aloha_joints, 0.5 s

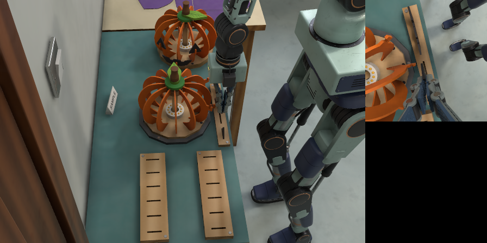R joints -9 33 0 136 -3 11 -72, 351 49 880, 0 -1 -100, -99 11 0, 3. Torso joints 440. Base. Camera 641 892 1848, -13 -63 -76, -98 19 1
[-0.150, 0.580, 0.007, 2.372, -0.051, 0.191, -1.258, 0.02, 0.440, 0.000, 0.000, 0.000]

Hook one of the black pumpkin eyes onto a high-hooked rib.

[0.137, 0.384, 0.123, 2.349, -0.123, 0.418, -1.738, 0.00, 0.440, 0.000, 0.000, 0.000]
